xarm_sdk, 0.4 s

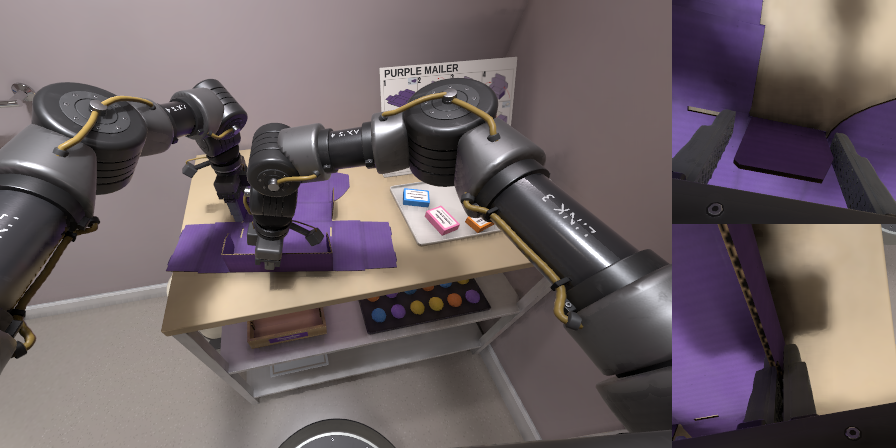R 490 116 879, 2 20 -98, -100 5 -1, 3. L 680 208 874, -1 -1 -100, 100 -5 -1, 77. Base. Head -4 49. Camera 126 -6 1409, 66 -4 -75, -7 -100 0
right.set_servo_cartesian([489.6, 116.5, 879.1, -179.5, 11.7, -92.6])
right.set_gripper_position(19)
left.set_servo_cartesian([679.7, 207.9, 874.4, -179.7, 0.4, 86.9])
left.set_gripper_position(596)
base.move(0.0, 0.0, 0.0)
head.move(-3.7, 48.6)

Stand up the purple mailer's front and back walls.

right.set_servo_cartesian([489.1, 116.6, 869.0, -180.2, 11.7, -92.8])
right.set_gripper_position(1)
left.set_servo_cartesian([668.0, 208.4, 890.1, -179.7, 0.5, 86.9])
base.move(0.1, 0.0, 0.0)
